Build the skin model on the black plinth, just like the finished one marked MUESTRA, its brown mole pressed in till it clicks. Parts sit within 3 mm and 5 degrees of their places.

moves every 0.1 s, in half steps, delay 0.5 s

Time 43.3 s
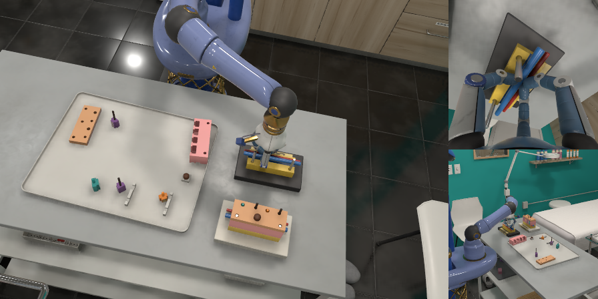C556 R549737401501600504519496598007t500483633i506506632m493506633e488665452

Rt500503498i502499499m499499498
Rt500502499i507502500m494502499
Rt500501499i508502500m493502500
Ri508502501m493502501
hold
R500494500i502501500m498501500
R500482500
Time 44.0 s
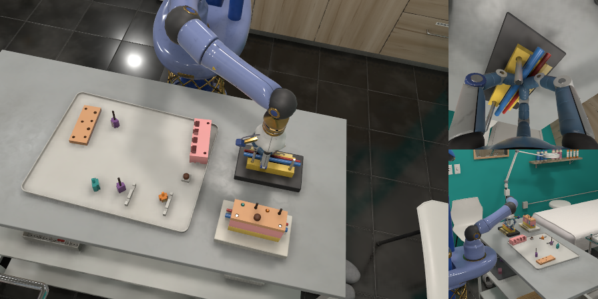C556 R549738401501600504519496598007t500483633i506506632m493506633e488666452

R499470499t500495501i504503500m496503500
R499458499t500489500i509505500m491505500
R493450501501506501500t500485501i513508501m487508501e498482507
R479444506501514501500t500485505i515509508m484509508e483474511
R464450511500526500500t500482514i513508512m485509513e467464514
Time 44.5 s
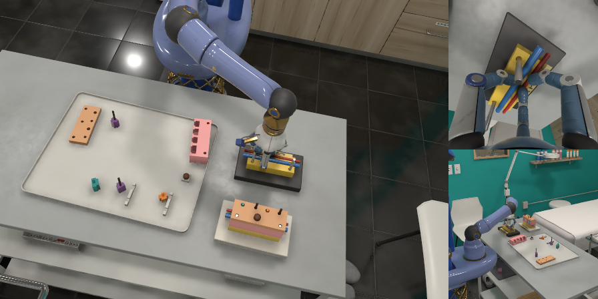C556 R549738401501600504519496598017t500484632i515508633m485508633e488666452

R454462515499538501500t500482512i516509512m487507510e454462518
R451476518500546503500t500482508i515509507m485509507
R451486518500548503500i511506503
R453490517500548500500
R454492518500548500500
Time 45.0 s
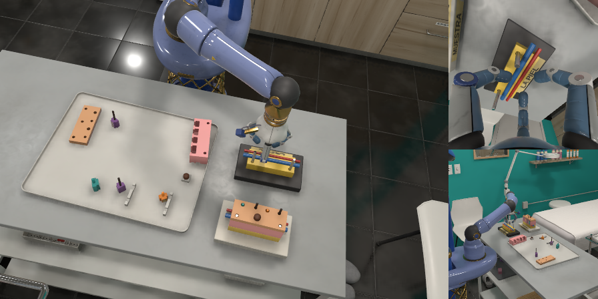C556 R547727402501600504524496597045t500469634i526515634m473515635e487660454

R454496518501548501500
R454498518501548501500
R453500517500548500500e464478526
R453498517499548501500e465478527
R454498518501548501500
